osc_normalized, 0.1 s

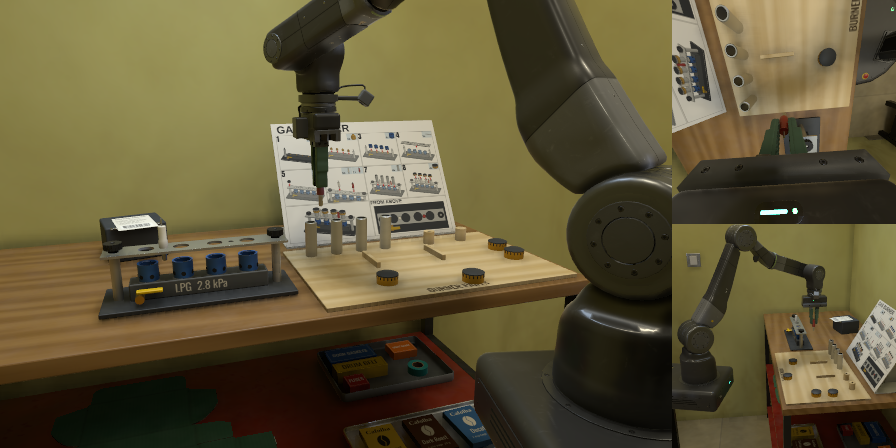R 515 312 179, 0 0 -100, -97 -24 0, 12. Base. Camera -409 337 325, 97 -6 -24, -6 -100 -1

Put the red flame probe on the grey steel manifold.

[-0.068, 0.130, 0.025, 0.000, 0.000, 0.000, 1.00, 0.000, 0.000, 0.000]
